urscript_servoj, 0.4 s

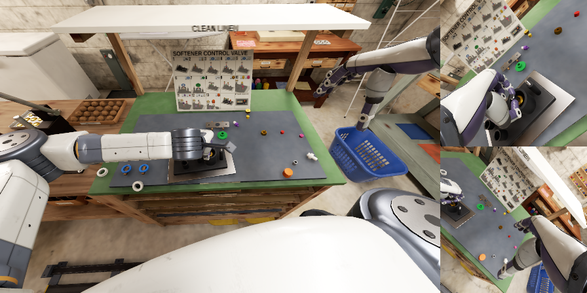R joints 72 111 -23 139 -68 86 -141, 290 -346 1195, 0 0 -100, 100 0 0, 96, tips 15 -12 123, 21 106 124, 4 106 125, -13 107 122, -28 104 102. L joints 81 17 -94 118 40 -79 83, 443 -82 936, 4 -5 -100, -90 42 -6, 4, tips 17 -32 107, 18 -57 110, 6 -45 62, -10 -42 56, -22 -42 51. Torso joints 691. Base. Head -18 53. Camera 121 -23 1394, 58 -19 -79, -31 -95 0
servoj([1.2604, 1.9289, -0.3952, 2.4328, -1.1943, 1.5079, -2.4673]) # right
rq_move(0) # right
set_thumb([0.015, -0.012, 0.123]) # right
set_index([0.021, 0.106, 0.124]) # right
set_middle([0.004, 0.106, 0.125]) # right
set_ring([-0.013, 0.107, 0.122]) # right
set_little([-0.028, 0.104, 0.102]) # right
servoj([1.4173, 0.2906, -1.6462, 2.0682, 0.6955, -1.3749, 1.4411]) # left
rq_move(244) # left
set_thumb([0.017, -0.032, 0.107]) # left
set_index([0.018, -0.057, 0.110]) # left
set_middle([0.006, -0.045, 0.062]) # left
set_ring([-0.010, -0.042, 0.056]) # left
set_little([-0.022, -0.042, 0.051]) # left
set_torso([0.691])
set_base([0.000, 0.000, 0.0000])
set_head([-0.3107, 0.9184])

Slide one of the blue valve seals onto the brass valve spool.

servoj([1.2553, 1.9241, -0.3862, 2.4337, -1.1945, 1.5120, -2.4616]) # right
servoj([1.4602, 0.3796, -1.6041, 2.1140, 0.7786, -1.3347, 1.3383]) # left
rq_move(177) # left
set_thumb([0.015, -0.017, 0.107]) # left
set_index([0.016, -0.078, 0.107]) # left
set_middle([0.006, -0.043, 0.071]) # left
set_ring([-0.010, -0.040, 0.062]) # left
set_little([-0.021, -0.039, 0.056]) # left
